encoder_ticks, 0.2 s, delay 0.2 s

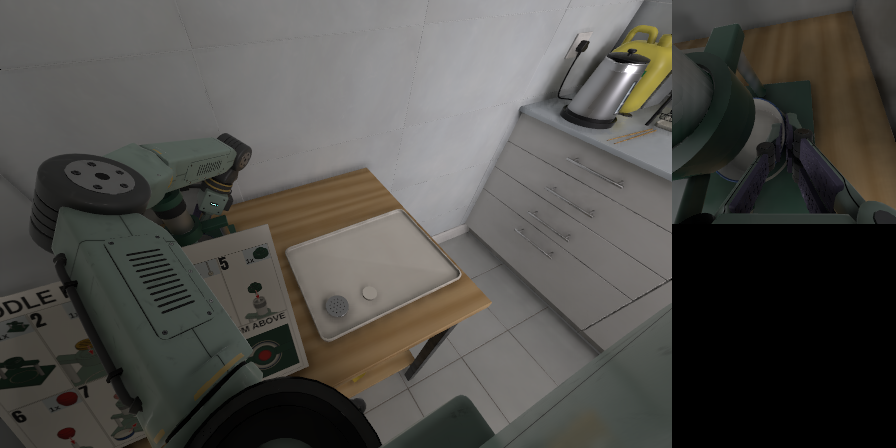R joints -24 109 124 74 84 98 -127, 802 94 46, -15 64 -75, 98 1 -19, 4. Torso joints 606. Base. Head -26 47. Camera 227 -36 575, 61 -31 -73, -45 -90 0
1771,3294,3458,2894,3009,3166,598,4,606,0,0,2048,1747,2580

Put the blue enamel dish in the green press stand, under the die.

1775,3291,3460,2889,3009,3169,601,0,606,0,0,2048,1749,2579
